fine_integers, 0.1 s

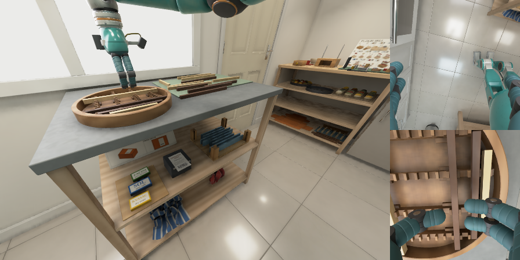R 615 -216 88, -1 -1 -100, -98 19 0, 21, tips 0 -20 129, 12 19 131, -12 18 130. L 321 403 312, 0 -1 -100, 0 -100 1, 126, tips 0 75 145, 12 -74 147, -12 -74 147. Base. Head -46 33. Camera 170 -64 195, 59 -61 -54, -72 -70 0
61502,-21573,8827,19894,-24212,22,2090,0,-1951,12928,1152,1867,13059,-1151,1831,13021,32060,40286,31225,31345,32,-30,12610,0,7514,14544,1152,-7409,14653,-1151,-7409,14653,0,0,0,-8004,5673

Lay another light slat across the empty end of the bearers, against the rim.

61483,-21608,8778,19896,-24210,22,2089,0,-1921,12926,1152,1879,13051,-1152,1787,13011,32056,40278,31237,31348,35,-26,12610,0,7515,14544,1152,-7410,14652,-1151,-7410,14652,0,-320,56,-7989,5672
